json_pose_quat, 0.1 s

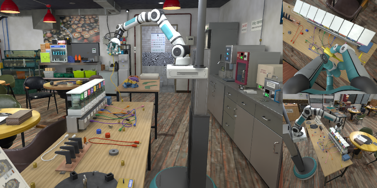R 668 -210 1367, 30 38 -87, -39 -79 -48, 39, tips 0 28 100, 13 -4 144, 16 22 108, -16 22 109, -12 3 143. Base. Camera 183 1751 1418, 10 -97 -21, -99 -11 -1
{"arm": {"position": [0.668, -0.210, 1.367], "rotation": [0.228, -0.939, 0.234, -0.104], "gripper": 0.039, "thumb": [0.000, 0.028, 0.100], "index": [0.013, -0.004, 0.144], "middle": [0.016, 0.022, 0.108], "ring": [-0.016, 0.022, 0.109], "little": [-0.012, 0.003, 0.143]}, "base": [0.000, 0.000, 0.000]}

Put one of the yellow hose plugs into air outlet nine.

{"arm": {"position": [0.668, -0.183, 1.369], "rotation": [0.231, -0.940, 0.242, -0.062], "index": [-0.001, 0.001, 0.135], "little": [0.001, 0.001, 0.135]}}
